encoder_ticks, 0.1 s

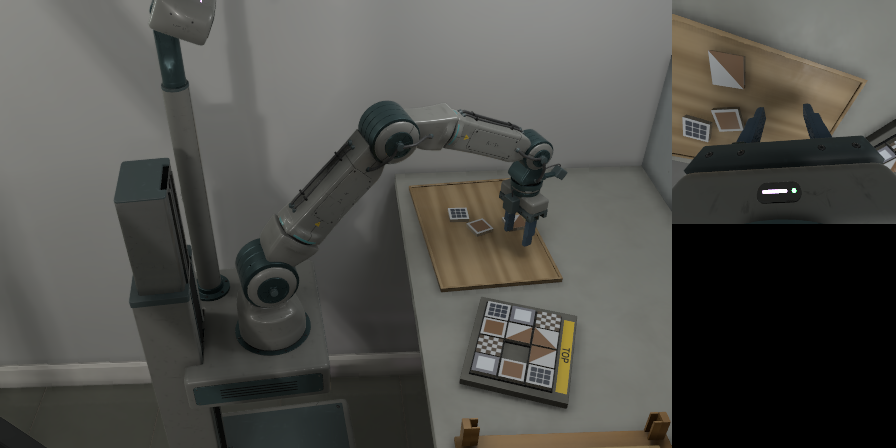R joints -10 38 3 78 -2 65 -7, 640 119 57, -1 -1 -100, 34 -94 0, 54. Torso joints 390. Base. Camera 82 -1134 1096, 9 79 -61, 99 -13 -3
1938,2477,2084,2935,2020,2785,1972,54,390,0,0,2048

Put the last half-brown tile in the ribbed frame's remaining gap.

1872,2541,2064,2838,2033,2819,2117,54,390,0,0,2048
